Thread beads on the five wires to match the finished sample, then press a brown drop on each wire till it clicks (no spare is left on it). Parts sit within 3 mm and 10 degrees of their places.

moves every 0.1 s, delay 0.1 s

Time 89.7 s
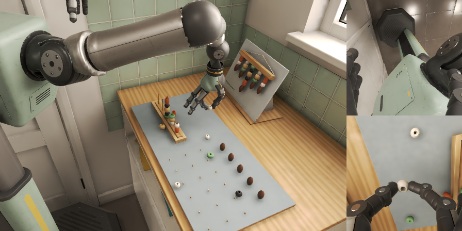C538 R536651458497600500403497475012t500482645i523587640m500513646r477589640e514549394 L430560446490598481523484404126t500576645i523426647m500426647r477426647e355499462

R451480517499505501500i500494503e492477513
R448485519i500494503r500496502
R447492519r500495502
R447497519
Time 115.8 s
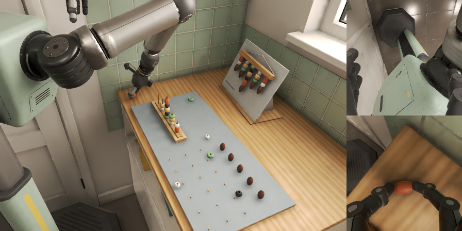C538 R456676513461590520541498591023t500477645i523602629m500518647r477602629e504555449 L430560447490598481523484404126t500576645i523426647m500426647r477426647e355499462

R501475497t500505499i500494505m500494498r500494505
R505468496t500504499i500494505m500495499r500494505
R517467492i500494505r500493505
R531470487i500497502r500493505
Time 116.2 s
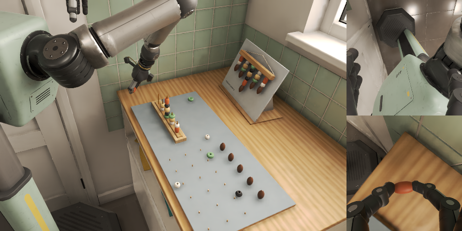C538 R457666512461590521542497591022t500477645i523596635m500518647r477596635e505549443 L430560447490598481523484404126t500576645i523426647m500426647r477426647e355499462

R543477483i500500499m500493498
R548485481t500505498i500501499m500492497r500495503
R551492480t500506498i500502499m500491496r500496502e508497471
R550496480t500507498i500501499m500489496r500495503
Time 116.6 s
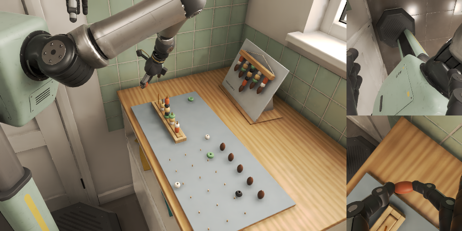C538 R471657506461590521541497591022t500477645i523590639m500518647r477589639e510545428 L430560446490598481523484404126t500576645i523426647m500426647r477426647e355499462

R550499480t500506498m500491497r500494503
R550502480t500505499i500499500m500493498r500494503
R551504480t500506498i500496502m500491497r500496502
R550506480t500505499i500495503m500492498r500499500
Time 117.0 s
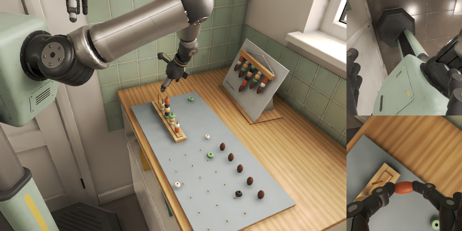C538 R496656496460589521541497591022t500478645i523590639m500518646r477582643e512546417 L430560447490598481523484404126t500576645i523426647m500426647r477426647e355499462

R549510480t500504499m500495498r500503499
R546514481i500498501r500505497
R537518485i500501499m500494498r500505497
R523520490r500504498
